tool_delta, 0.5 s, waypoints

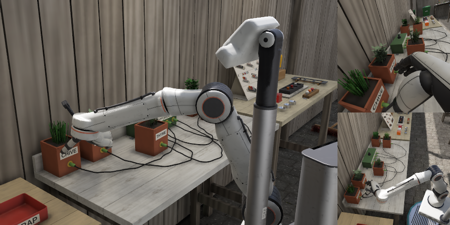R -334 579 1317, -57 68 46, 62 0 78, 136, tips 21 -13 176, 29 146 177, 6 146 177, -18 147 173, -39 145 147. Base. Camera 1573, 0 33 95, 100 0 0

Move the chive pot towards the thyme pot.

R510486511501501500500t500500500i500500500m500501500r500499500 B500500500
